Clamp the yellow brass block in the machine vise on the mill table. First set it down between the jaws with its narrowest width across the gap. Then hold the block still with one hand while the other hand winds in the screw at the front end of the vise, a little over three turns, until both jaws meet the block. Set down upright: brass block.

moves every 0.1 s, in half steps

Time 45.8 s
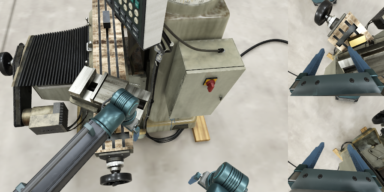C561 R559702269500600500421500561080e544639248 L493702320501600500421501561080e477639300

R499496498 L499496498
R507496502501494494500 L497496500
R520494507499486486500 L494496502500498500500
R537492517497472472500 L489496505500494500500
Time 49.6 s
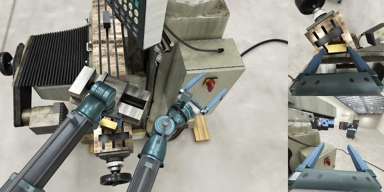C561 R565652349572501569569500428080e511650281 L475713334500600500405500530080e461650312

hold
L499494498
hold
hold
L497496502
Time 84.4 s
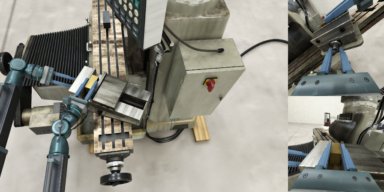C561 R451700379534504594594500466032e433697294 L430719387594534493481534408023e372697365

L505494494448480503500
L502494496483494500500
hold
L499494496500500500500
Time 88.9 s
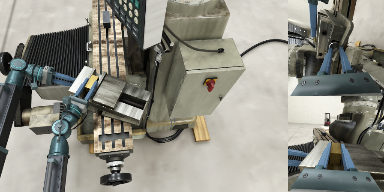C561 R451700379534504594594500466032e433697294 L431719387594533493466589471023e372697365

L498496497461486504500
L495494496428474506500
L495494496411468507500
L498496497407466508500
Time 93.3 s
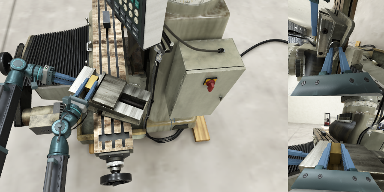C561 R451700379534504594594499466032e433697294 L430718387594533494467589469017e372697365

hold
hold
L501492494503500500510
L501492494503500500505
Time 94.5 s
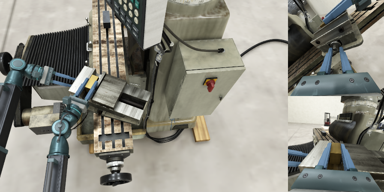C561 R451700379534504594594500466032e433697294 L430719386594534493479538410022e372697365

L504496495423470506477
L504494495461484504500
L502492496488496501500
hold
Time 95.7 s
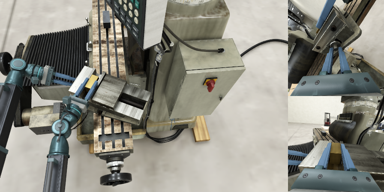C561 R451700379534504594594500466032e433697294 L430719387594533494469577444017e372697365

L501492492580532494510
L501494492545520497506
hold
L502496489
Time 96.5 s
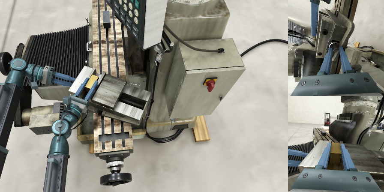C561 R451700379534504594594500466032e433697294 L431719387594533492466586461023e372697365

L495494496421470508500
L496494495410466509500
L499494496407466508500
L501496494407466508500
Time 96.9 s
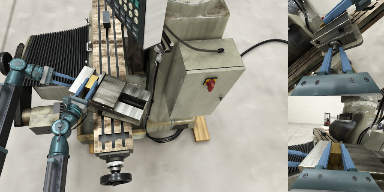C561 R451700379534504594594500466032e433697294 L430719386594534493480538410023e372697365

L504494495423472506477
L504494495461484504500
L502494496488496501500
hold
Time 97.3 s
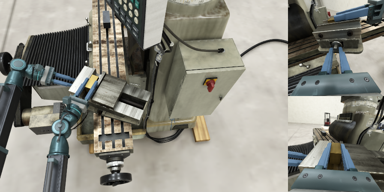C561 R451700379534504594594500466032e433697294 L430719386594534493488511401018e372697364

hold
hold
L501492494516504498500
L501492494551518495500
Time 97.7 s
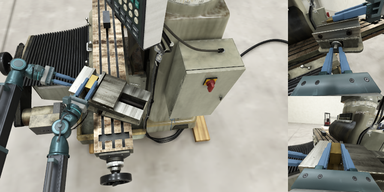C561 R451700379534504594594500466032e433697294 L430719387594534492485521403018e372697365

L501492494581528493500
L502492493593534492500
L502492493596536492500
L501492492596536492500
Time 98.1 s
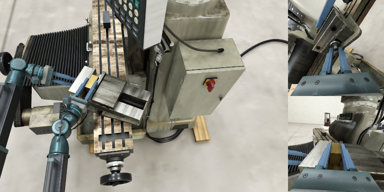C561 R451700379534504594594500466032e433697294 L430719387594533494469577444017e372697365

L501492492580532494510
L502494489543520498506
L502494489516508501500
hold
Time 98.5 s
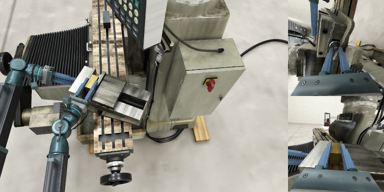C561 R451700379534504594594500466032e433697294 L430718387594533494467590470023e372697365

hold
hold
L498494497487496502500
L495494496449482505500
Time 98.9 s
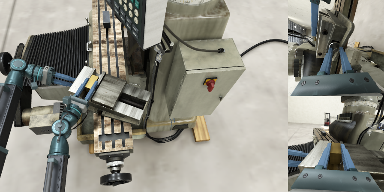C561 R451700379534504594594500466032e433697294 L430719386594533493467586461023e372697364

L495494496419472507500
L498496497410468509500
L499496496408466510500
L501496494407466508500
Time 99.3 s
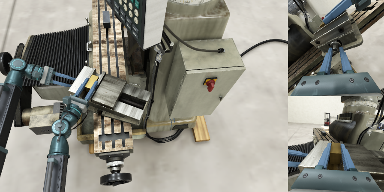C561 R451700379534504594594500466032e433697294 L430719386594534493479537410023e372697365

L504494495423472506476
L504494495461484504500
L502494496488494501500
hold
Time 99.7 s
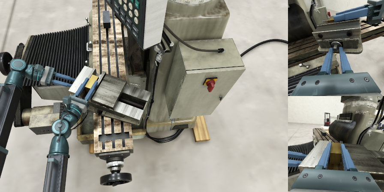C561 R451700379534504594594500466032e433697294 L430719386594534493489511401018e372697364

hold
hold
L501494494514506499500
L501492494551518495500
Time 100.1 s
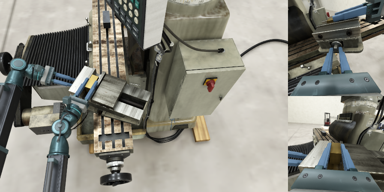C561 R451700379534504594594500466032e433697294 L430719387594534492485520403018e372697365

L501492494581530493500
L501492494593534492500
L502492493596536492500
L501492492596536492500
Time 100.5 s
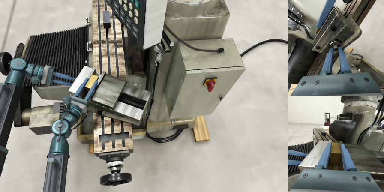C561 R451700379534504594594500466032e433697294 L430719387594533494469577444017e372697365

L501492492582532494500
L500494490545520497500
hold
L502496489504504502500
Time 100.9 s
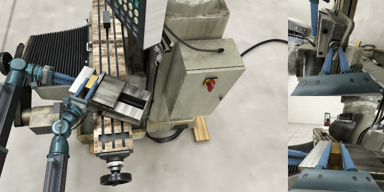C561 R451700379534504594594500466032e433697294 L430718387594533494467590470017e372697365

hold
hold
L499492496500500500500
hold
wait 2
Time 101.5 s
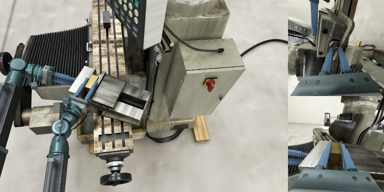C561 R451700379534504594594500466032e433697294 L430718387594533494467589470017e372697365

L501492494502502499510
L501492494502502499506
hold
hold
L500494497501500502500
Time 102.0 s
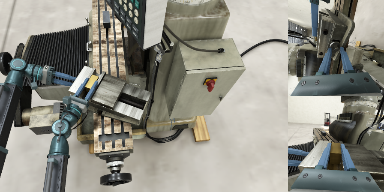C561 R451700379534504594594500466032e433697294 L431718387594532494467590470023e372697365

hold
L499496496492498503500
L497498492459488505500
L496496491426476507500
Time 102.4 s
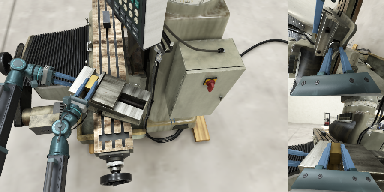C561 R451700379534504594594500466032e433697294 L430719387594533493468580449023e372697365

L495496494411468507500
L498496494407466508500
L502494493407466508500
L505494494416470507476
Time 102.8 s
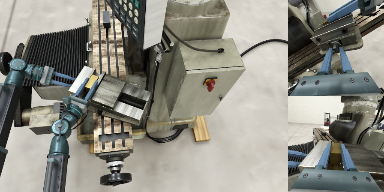C561 R451700379534504594594500466032e433697294 L430719386594534493484525405023e372697364

L504494495451482504500
hold
hold
hold
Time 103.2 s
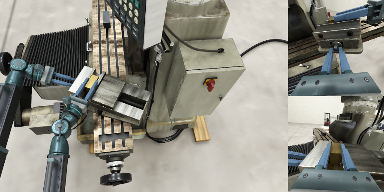C561 R451700379534504594594500466032e433697294 L430719386594534493488511401018e372697365

hold
L501494494510502500500
L501494494542514497500
L501492494575528495500
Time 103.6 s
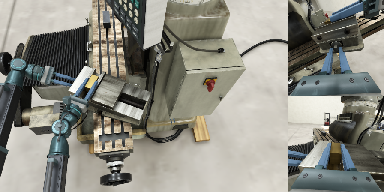C561 R451700379534504594594500466032e433697294 L430719387594534493481532407017e372697365

L501492494591534493500
L502492493596536492500
L501492492596536492500
L501492492587532494510
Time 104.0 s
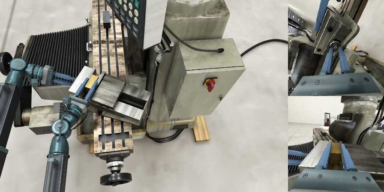C561 R451700379534504594594500466032e433697294 L430719387594533494468584456017e372697365

L500494490552522497506
L502496489520512500500
L502496489
hold
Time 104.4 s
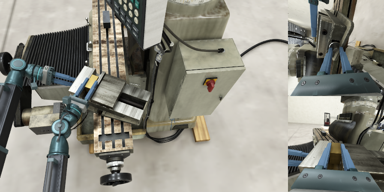C561 R451700379534504594594500466032e433697294 L431719387594533493467590471023e372697365

L501496494501502502500
L499494496491498501500
L496494495458484503500
L495494496426472507500
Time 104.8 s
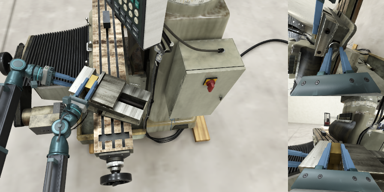C561 R451700379534504594594500466032e433697294 L430719386594533493468580450023e372697364

L495494496410468509500
L498496497407466508500
L501496494407466508500
L504496495417470508477
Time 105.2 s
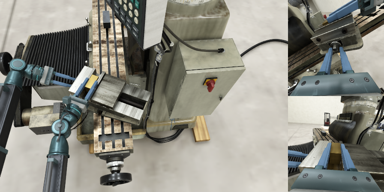C561 R451700379534504594594500466032e433697295 L430719386594534493484525405023e372697364

L504494495452482505500
L502494496484494502500
hold
hold
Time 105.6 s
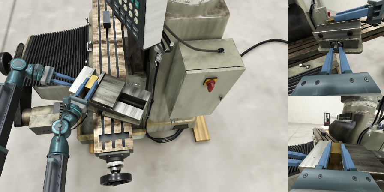C561 R451700379534504594594500466032e433697295 L430719386594534492488511401018e372697365

hold
L501494494510502500500
L501494494545514497500
L501492494577528494500
L501492494591534493500
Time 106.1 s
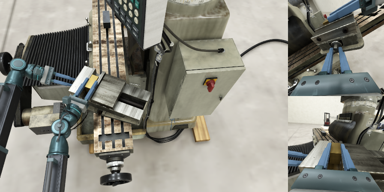C561 R451700379534504594594500466032e432697295 L430719387594534493479540411017e372697365

L502492493596536492500
L503492490596536492500
L503492490587534494510
L502494489555522497506
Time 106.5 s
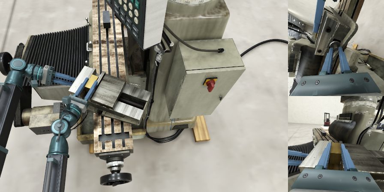C561 R451700379534504594594500466032e432697294 L430718387594533494468587462017e372697365

hold
hold
hold
hold
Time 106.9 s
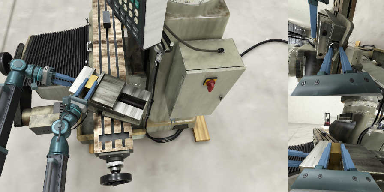C561 R451700379534504594594500466032e433697294 L431719386594533493467590471023e372697364

L499494498493498500500
L496494498459486505500
L495494496424474508500
L496494495410468509500
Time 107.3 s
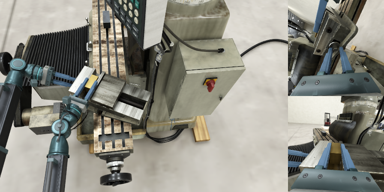C561 R451700379534504594594500466032e433697295 L430719386594533492469575442023e372697365

L498496494407466508500
L501496494407464508500
L504496495417468508476
L504494495452482505500
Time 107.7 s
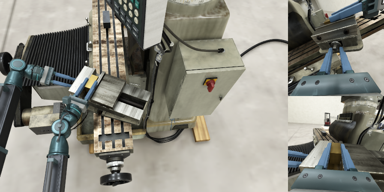C561 R451700379534504594594500466032e433697295 L430719386594534493486518403023e372697364

hold
hold
L500492497500500500500
hold
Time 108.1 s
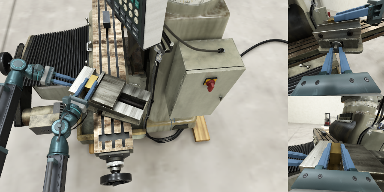C561 R451700379534504594594500466032e433697294 L430719386594534493488511401018e372697365

L501494494510504500500
L501492494542516497500
L501492494575528495500
L502492493593532492500
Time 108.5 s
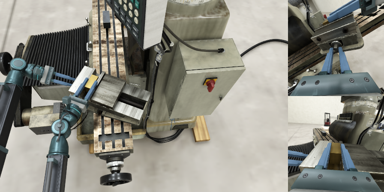C561 R451700379534504594594500466032e433697294 L430719387594534492479540411017e372697365

L504492492596534492500
L503492490596536492500
L502492489587534494500
L502494489552522497500
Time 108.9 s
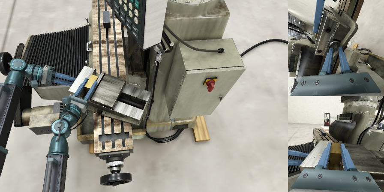C561 R450700379534504594594500466032e432697294 L430718387594533495468587463017e372697364

L502496489518512501500
hold
hold
L501492494500500500500
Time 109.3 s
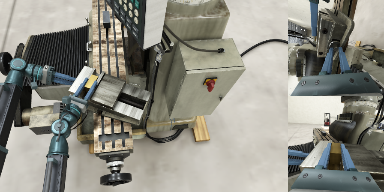C561 R450700379534504594594500466032e432697294 L430718387594532494467590470017e372697365

hold
hold
hold
L501492494500502500510
L501492494500502500506
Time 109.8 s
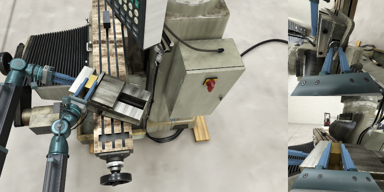C561 R450700379534504594594500466032e432697294 L430718387594532494467589469017e372697365

hold
L501492494503500500500
L500494497498500501500
L498496494466490505500
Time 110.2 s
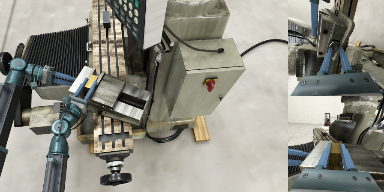C561 R450700379534504594594500466032e432697294 L430718387594533493467588466023e372697365

L496498491431476508500
L496496491413468509500
L498494494407466508500
L501496494407466508500
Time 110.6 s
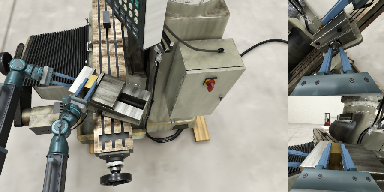C561 R450700379534504594594500466032e432697295 L430719386594534493478544413023e372697364

L504496495413468509476
L504494495445480506500
L502492496480492502500
hold
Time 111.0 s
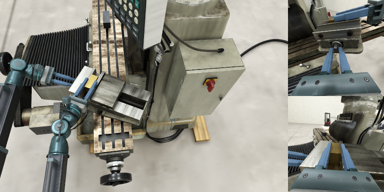C561 R450700379534504594594500466032e433697294 L430719386594534493489511401018e372697364

L500494493504502499500
L501492494536514499500
L501492494572526494500
L501492494591532493500
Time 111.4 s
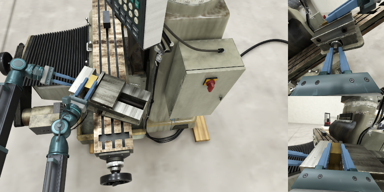C561 R450700379534504594594500466032e432697294 L430719387594534493477545414017e372697365

L502492493596534492500
L503492490596536492500
L503492490591536493510
L502494489560526498506
